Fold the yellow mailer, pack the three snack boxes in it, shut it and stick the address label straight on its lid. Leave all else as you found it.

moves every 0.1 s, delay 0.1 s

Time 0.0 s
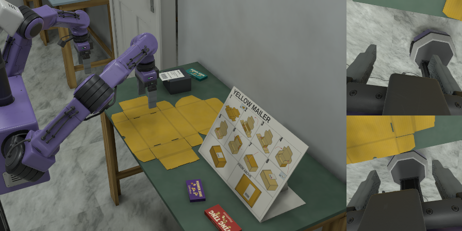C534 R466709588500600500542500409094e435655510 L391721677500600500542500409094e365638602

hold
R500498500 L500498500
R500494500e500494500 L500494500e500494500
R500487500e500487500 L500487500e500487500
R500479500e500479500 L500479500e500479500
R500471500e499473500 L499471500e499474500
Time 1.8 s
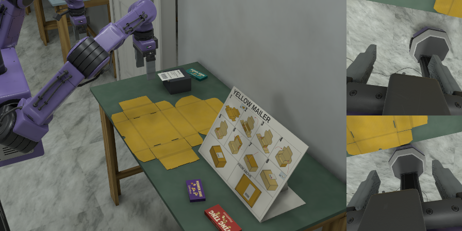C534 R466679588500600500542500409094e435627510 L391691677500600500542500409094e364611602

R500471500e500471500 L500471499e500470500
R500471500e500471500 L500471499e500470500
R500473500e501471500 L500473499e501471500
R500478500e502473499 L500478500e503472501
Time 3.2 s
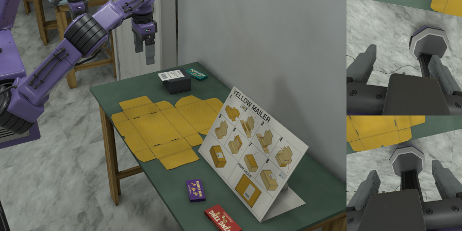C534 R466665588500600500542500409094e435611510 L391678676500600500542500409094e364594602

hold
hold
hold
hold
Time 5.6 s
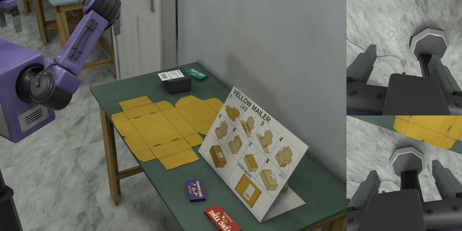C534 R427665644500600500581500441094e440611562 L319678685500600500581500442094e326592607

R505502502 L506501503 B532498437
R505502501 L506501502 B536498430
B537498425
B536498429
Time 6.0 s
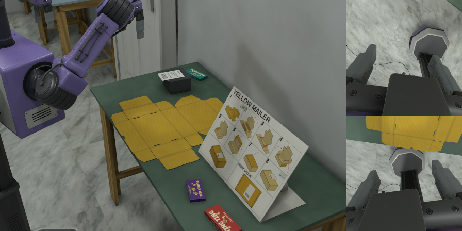C534 R454666638500600500569500428094e449611555 L355678697500600500569500428094e345592618

B532498435
B527498446
B520499461
R497499500 L497499500 B511500480
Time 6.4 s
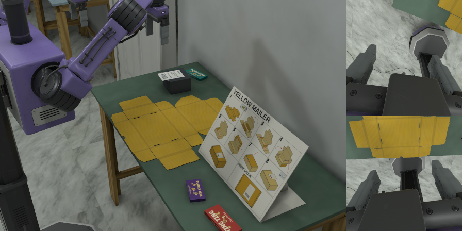C534 R477666626500600500556500417094e458611545 L390678702500600500556500417094e367592626

R496498501
L494499500
hold
hold
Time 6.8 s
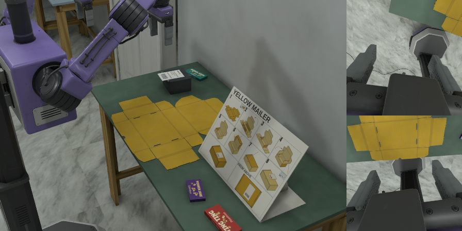C534 R478665625500600500554500416094e460611543 L393678702500600500554500416094e372592627

hold
hold
hold
hold
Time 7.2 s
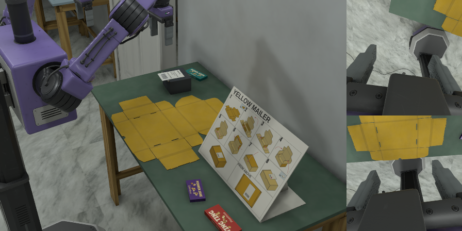C534 R479666625500600500554500416094e460611543 L393678702500600500554500416094e371592627

hold
hold
hold
hold
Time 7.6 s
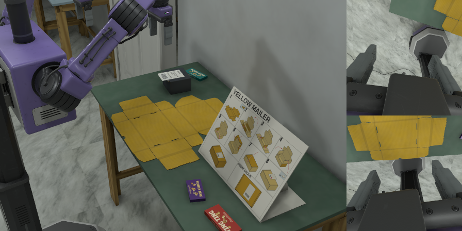C534 R479665625500600500554500416094e460611543 L393678702500600500554500416094e371592627

R501500500
R501501502501501499500
R504504504502503498500
R507506507504505496500
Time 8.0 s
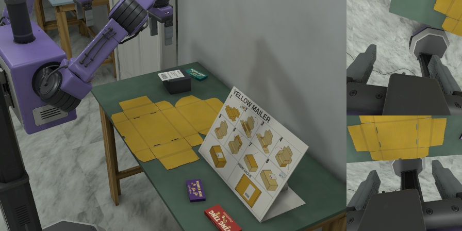C534 R479665625500600500554500416094e460611543 L393678702500600500554500416094e371592627

R510509510506507495500e507506497
R512510513508509493500e509508496
R513511517510511492500e511510496
R514511521513512492500e512512496
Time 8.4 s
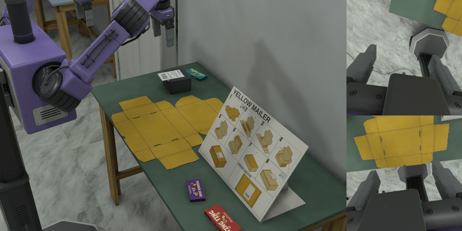C534 R482669629507599507546503411094e462613542 L393678702500600500554500416094e371592627

R516510526516514492500e513514495
R517509530520515492500e514515494
R518506534524516492500e515516493
R519502538528516492500e515517492
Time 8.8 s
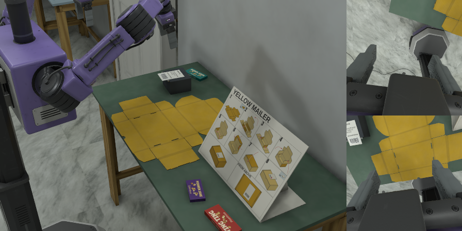C534 R488672637518596523533516407094e466617541 L393678702500600500554500416094e371592627

R519496542532516493500e516519491
R519489545537515494500e517521490
R519480548541513495500e517522489
R517471549545509496500e516523489
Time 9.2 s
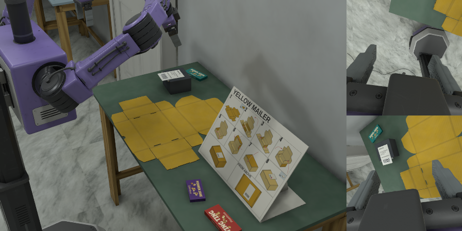C534 R493670648529584546521541411094e469621540 L393678702500600500554500416094e371592627

R513461549548505497500e515523489
R506453546550498497500e515525488
R496447541550491497500e515526488
R483447533547482497500e514526487
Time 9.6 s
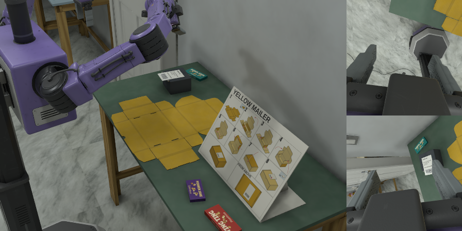C534 R497659663536552578519577440094e474628537 L393678702500600500554500416094e371592627

R467453523542474498500e513526487
R452466512534466498500e512526487
R438484501524460498500e511527487
R431506488512456497500e510527487
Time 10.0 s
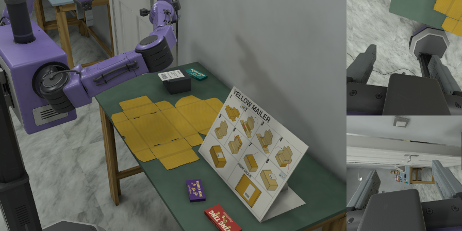C534 R488645670514512598531594484094e478635533 L393678702500600500554500416094e371592627

R429530477500455496500e509528487
R434553465488457494500e508527486
R445576455475461492500e507526487
R460593447466467489500e506525487
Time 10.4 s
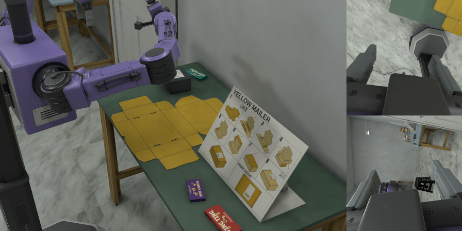C534 R467653664470510595538593502094e480643529 L393678702500600500554500416094e371592627

R481604440458475486500e505524488
R501609435454484482500e504523487
R522607431452492478500e503521489
R540601429452501475500e502518488
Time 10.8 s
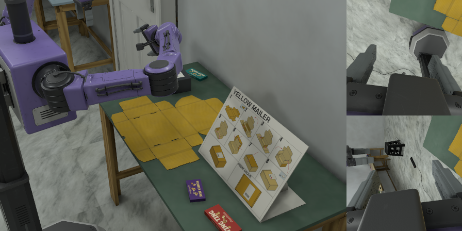C534 R460683647451550571552583477094e482651525 L393678702500600500554500416094e371592627

R555589429454508472500e501515488
R566577430457514470500e501515490 Le500500500
R572561433462518468500e501514490
R575546437467521467500e500513491 Le501497500
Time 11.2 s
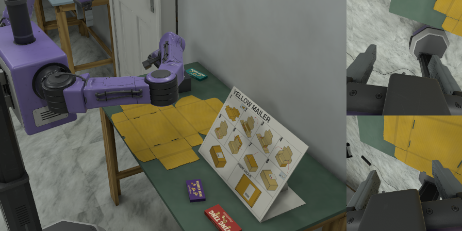C534 R475710626474587541567547442094e483656520 L393678702500600500554500416094e371593627

R574533442472522467500e500512492 Le502499500
R570521447477522468500e500511493 Le501500500
R563511453481520470500e500509495
R555503460485518473500e499508494 Le499500500
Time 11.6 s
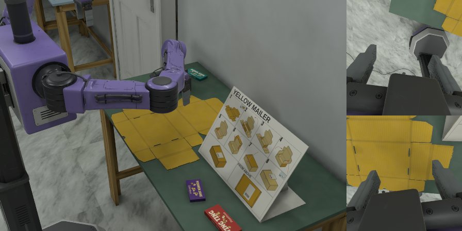C534 R497720609511598515559505420094e483660517 L393678702500600500554500416094e371592627

R546499467488515477500e499508495
R537496473492513481500e499505496 Le500496501
R528496480494510485500e499504496
R519497486496507489500 Le500502500
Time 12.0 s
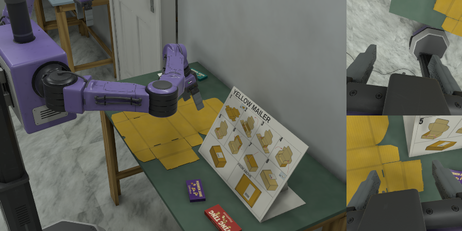C534 R511720598535594499544483412094e482663516 L393678702500600500554500416094e371591627

hold
hold
hold
hold
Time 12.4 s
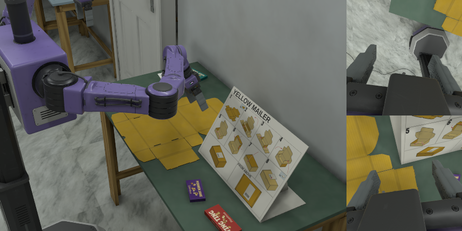C534 R514720596542591495539477411094e482664515 L393678702500600500554500416094e371592627

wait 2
L501503498499501501500
L503508496498503503500
L505515492496506506500e506503509
L507523487494510510500e508505514
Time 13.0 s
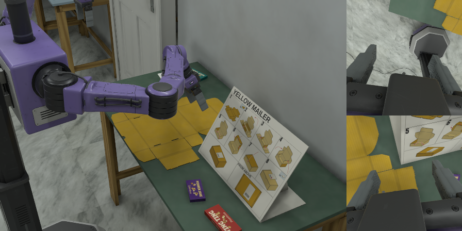C534 R514720596542591495539477411094e482664515 L393679702498600499553500415094e372592627

L510531482491514513500e511507519
L511538477489517516500e515511523
L513544473487521518500e518514527
L514549468486524520500e521518530
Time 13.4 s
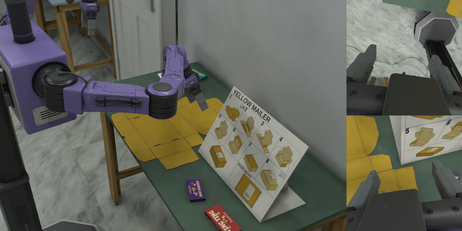C534 R514720596542591495539477411094e482664515 L396688696484598491541498409094e375594632

L515552463484528520500e522521534
L515554459483531520500e523526536
L517556455483533519500e524530539
L519556453483535517500e524535540
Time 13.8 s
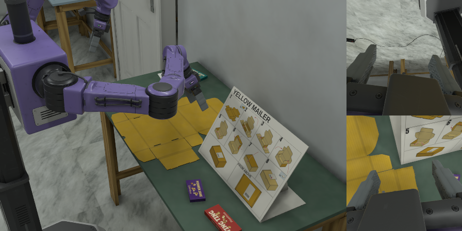C534 R514720596542591495539477411094e482664515 L400704685460590484514489402094e381600642

L523555450483536514500e523540542
L526553448483537510500e521545542
L531550447483537506500e518550542
L536546448484535501500e515554541
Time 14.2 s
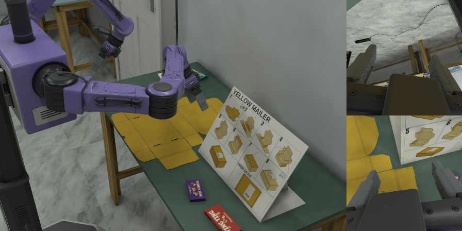C534 R514720596542591495539477411094e482664515 L407721670440579488480471406094e389611654

L543541449485532495500e511557540
L549536453487528490500e506560539
L554529458488523485500e502562537
L558523467491517481500e496562535
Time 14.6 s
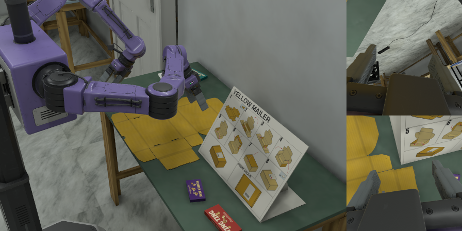C534 R514720596541591495539477411094e482664515 L419733655440580497449459424094e393628666

L560517476493509478500e492563532
L560512482497501476500e488562528
L559507485500492475500e487562523
Re500499500 L558502487503484474500e485558518
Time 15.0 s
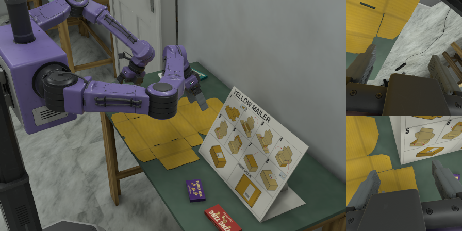C534 R514720596541591495539477411094e482664515 L437739647458591496433466433094e392647676

L556496492504477473500e484555514
L555492501504471473500e482552511
L552487513503467474500e479547510
L547485525503463475500e478545508
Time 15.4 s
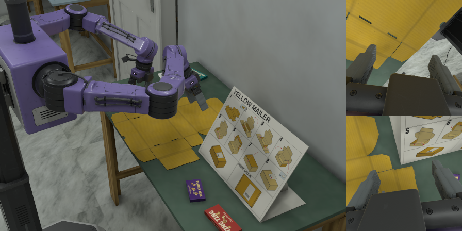C534 R514720596541591495539477411094e482664515 L454738644485599493444486419094e388664680

L541483537502461477500e476541507
L534484546502460479500e475539505
L526484554502460481500e475535504
L519486559503461483500e475531503
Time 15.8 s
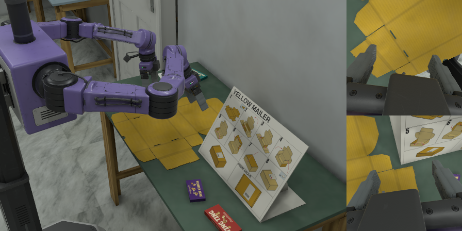C534 R514720596541591495539477411094e482664515 L467733655511599495478497403094e382677683

L511487561503463485500e476527503
L506489559503466486500e478523502
L501491556503470488500e479520501
L497493550503473490500e482517500
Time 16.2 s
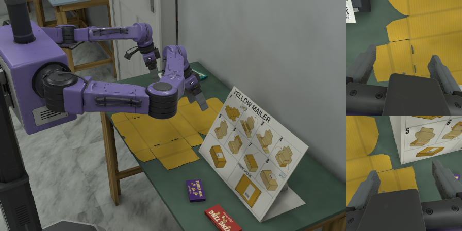C534 R514720596541591495539477411094e482664515 L471730673526596505516500401094e375686683

L495494544502477492500e485513500
L494496536502482494500e488511500
L495497526501487496500e492507500
L497498516501492498500
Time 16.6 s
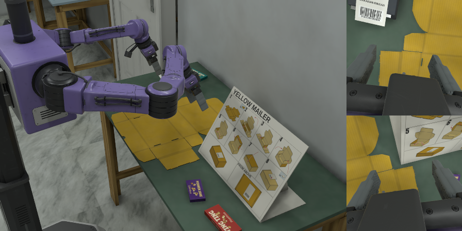C534 R514720596541591495539477411094e482664515 L469728686532594513539500408094e369690684

hold
hold
hold
hold
R500520500500500500460 L500522500500500500460e496500502
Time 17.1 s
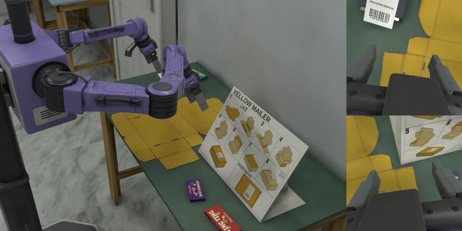C534 R514720596541591495539477411094e482664515 L469728689532593516544500410094e368691684

R500540500500500500460 L500543500500500500460e495506499
R500559500500500500460 L499560500500500500460e494512496
R500564500500500500460 L500561500500500500460e496516492
R499563500500500500460 L500553500500500500460e497515492
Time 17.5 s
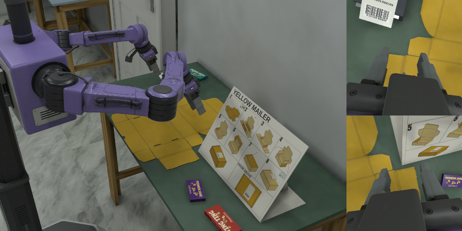C534 R514728596541591495539477411054e482668516 L469737689532593516544500410052e368692683

R499556500500499500475 L499542500500500499478e499513493
R499547499 L499527500
R499536500
R499523500
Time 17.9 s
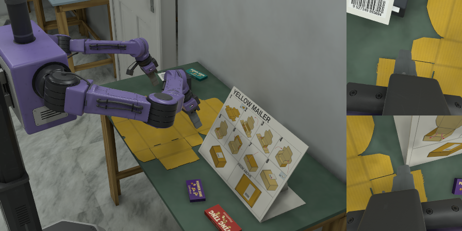C534 R514746596541591494539477411000e481675518 L469751689532593516544500410000e367696681

R500512500
hold
hold
hold
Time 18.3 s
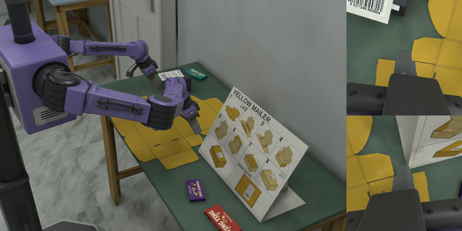C534 R514752596541591495539477411000e480677519 L469753690533593516544500410000e367697681

R500513500 L499513499
R500525500501500499500 L498525499
R501537500501499499500 L497537498501499500500e500512492
R501540501 L497540498e500513490
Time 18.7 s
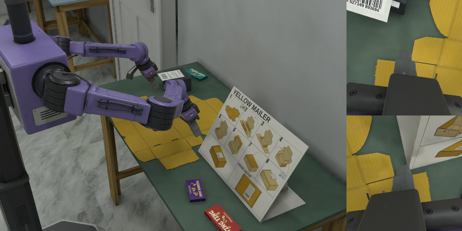C534 R514758596542591495539477411000e480679520 L468758689533593516544500410000e367698680

R501538500 L497538499e500513490
R500532501 L498532499
R499526500 L499526499
R500519500 L499520500
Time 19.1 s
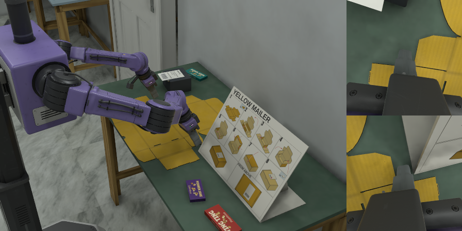C534 R515767596542591496540477411000e479683522 L468768689533593517545500411000e367701678

R500513500
L500507500
R500505500
hold
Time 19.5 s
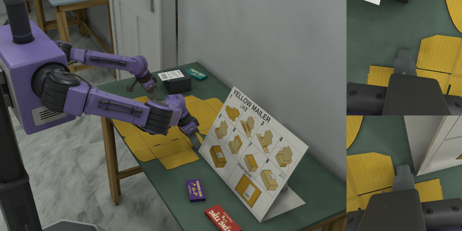C534 R515770596543590496540477411000e478684524 L468771689533593517545500411000e368702677

hold
R498503500 L498504499
R494502499 L495502498
R485501500e499503496 L488502499
R475501500e499503496 L479502500
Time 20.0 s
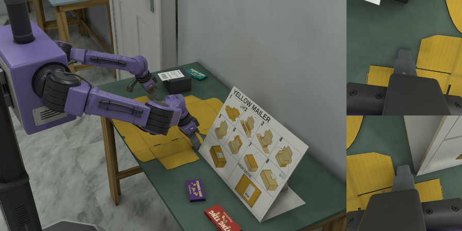C534 R515770596543590496539477411000e478684524 L468771689533593517545500411000e367702677

R465501501500501501500e498505497 L471502502499501501500
R462501502e498505500 L468501503
R464501503500502501500 L469501505500502501500
R469501504 L473501506500502500500
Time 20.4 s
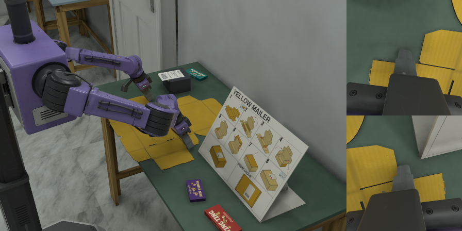C534 R506770596543590496539477411000e478685522 L460771689533593516544500410000e361702680

R477501503 L481501505
R486499501 L488499503
R495488501 L496489503e496498502
R502478501 L501478503e500496503
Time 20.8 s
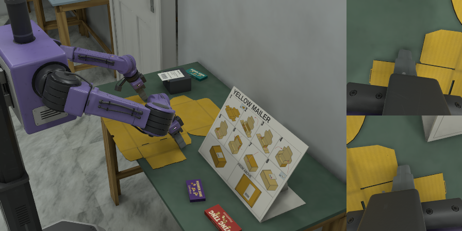C534 R499770597543590496538478410000e477686523 L454771691534593516543500410000e354700682

R505477501 L504477502
R503484501 L503484501
hold
hold
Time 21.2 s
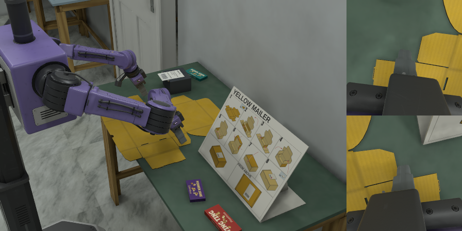C534 R500764597542591496538478410000e478683522 L455765691534593516543500410000e354699683

hold
hold
R483500511500500506540 L491498484505510502540
R465500523501500512540e497505517 L481496469510521503540
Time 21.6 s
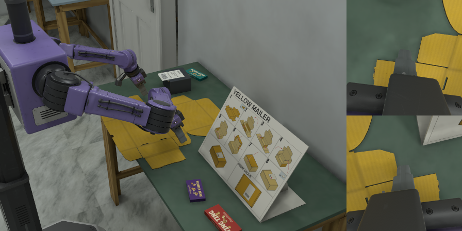C534 R500764597542591495538478410000e479683522 L455765691534593516543500410000e354699683

R450499535502500518540e495508526 L472495455514530504532
R443499539502501521540e494508529 L468495450515533505500
R441498541502501522540e492509531 L468494448516534505500
R441499541502500522516e491508532 L468494447516535505500
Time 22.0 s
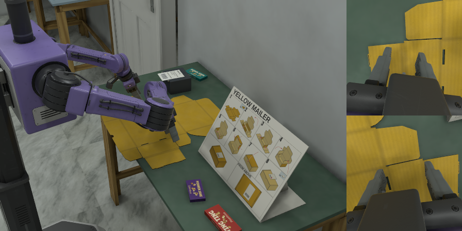C534 R486764607526597497541486410080e478684528 L448763679535592519515514402045e348698685

R444503539503500521500e489511531 L468494447516535505500
R449509535503500519500e487513528 L468494447516536505500
R462516525502500513500e487514521 L468494447516535505500
R477521515501500508500e488514514 L468494447517535505500
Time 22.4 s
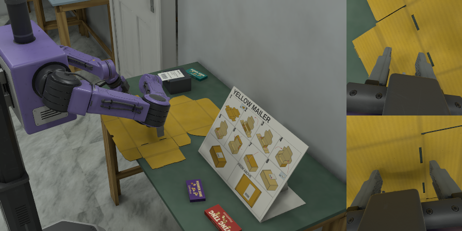C534 R470765619505600499542497409086e475687538 L438761663538590521479531407045e342697686

R490522507 L468494446517535505500
R496519502 L469494447517535505500e495505497
R499513501 L469494447516535505500e497507496
L469496448516534505500e499510494
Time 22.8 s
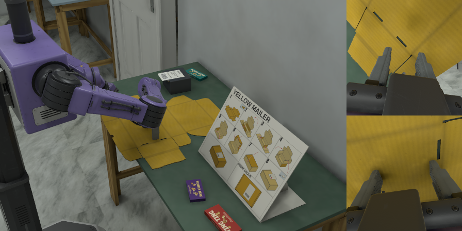C534 R466771621500600500542500409086e471691542 L428759647542588522446544428045e340697685

L471504451514532505500e501513492
L476513458513527504500
L484515472509519503500
L491511484
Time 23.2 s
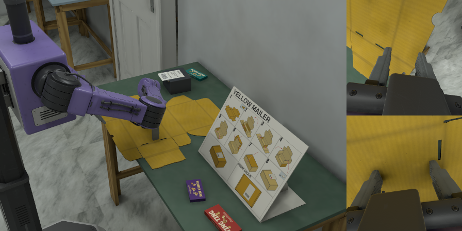C534 R466771622500600500542500409086e471692542 L420760633545587522425550457045e340700683

hold
hold
hold
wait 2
L501500501
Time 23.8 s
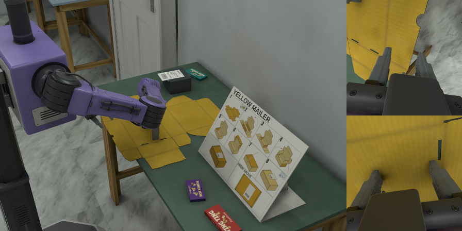C534 R466771622500600500542500409086e471692542 L418762630545586522422550463045e340702682

L502500502
hold
hold
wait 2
R500507500 L502509502
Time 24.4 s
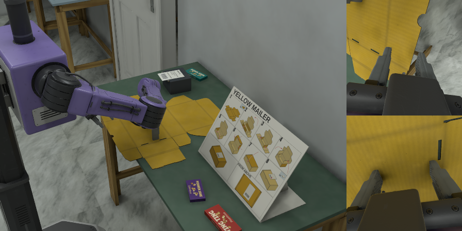C534 R466771622500600500542500409086e471692542 L418762630545586522422550463045e340702682

R500508500 L504517504
R500509500 L506525505
L508527506
L512523507
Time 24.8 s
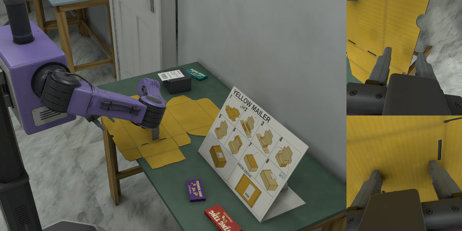C534 R466771622500600500542500409086e471692542 L419768631545586522422550463045e341703682

L516515509e506502498
L516501509499501500500e505499500
L513488508
L511480506498502499500
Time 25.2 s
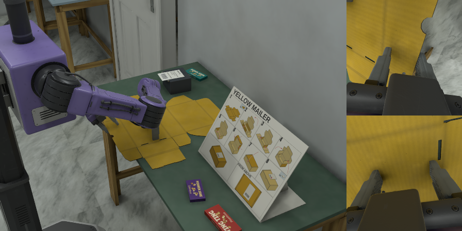C534 R466771622500600500542500409086e471692542 L423771633545587521421550463045e343703681

L514475507497502498500
L518476508494503498500
L521477509492503500500
L525477511489504501500
